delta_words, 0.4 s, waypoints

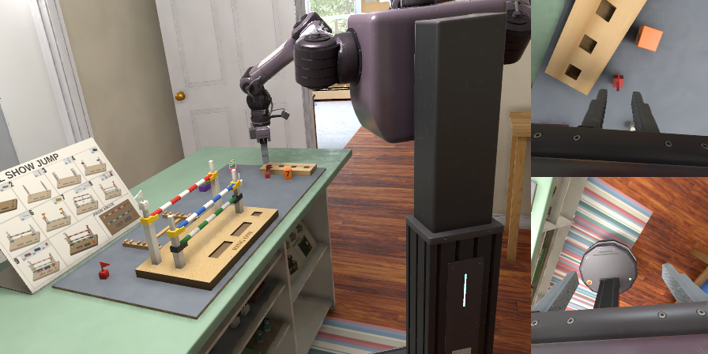R 400 280 1406, 0 100 0, 99 0 15, 110. L -55 475 1496, -1 100 0, 7 0 -100, 32. Base. Camera 1379, -4 34 94, 99 11 0

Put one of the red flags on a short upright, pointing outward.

R right 0 L left 1 down 61 away 2 ccw 1
